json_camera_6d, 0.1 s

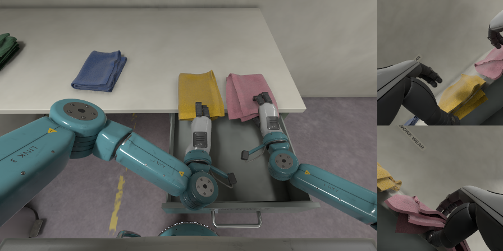R 233 -61 608, 0 -36 93, 0 -93 -36, 41, tips 15 20 124, 21 76 125, 4 76 125. L 38 -9 538, 1 -26 97, -1 97 26, 76, tips 15 -1 124, 21 -92 125, 4 -93 125. Base. Head 0 57. Camera 1294, 0 -54 -84
{"right": {"position": [0.233, -0.061, 0.608], "rotation": [-1.000, -0.003, 0.003, 0.002, -0.934, -0.356], "gripper": 0.041, "thumb": [0.015, 0.020, 0.124], "index": [0.021, 0.076, 0.125], "middle": [0.004, 0.076, 0.125]}, "left": {"position": [0.038, -0.009, 0.538], "rotation": [1.000, 0.013, -0.003, -0.011, 0.966, 0.260], "gripper": 0.076, "thumb": [0.015, -0.001, 0.124], "index": [0.021, -0.092, 0.125], "middle": [0.004, -0.093, 0.125]}, "base": [0.000, 0.000, 0.000], "head": [0.000, 0.998]}

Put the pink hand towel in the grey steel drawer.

{"right": {"position": [0.233, -0.062, 0.607], "rotation": [-1.000, -0.003, 0.003, 0.002, -0.935, -0.356], "gripper": 0.034, "thumb": [0.015, 0.023, 0.124], "index": [0.021, 0.072, 0.125], "middle": [0.004, 0.073, 0.125]}, "left": {"position": [0.038, -0.009, 0.539], "rotation": [1.000, 0.013, -0.003, -0.012, 0.966, 0.260], "gripper": 0.076, "thumb": [0.015, -0.001, 0.124], "index": [0.021, -0.092, 0.126], "middle": [0.004, -0.092, 0.125]}, "base": [0.000, 0.000, 0.000], "head": [0.000, 0.998]}
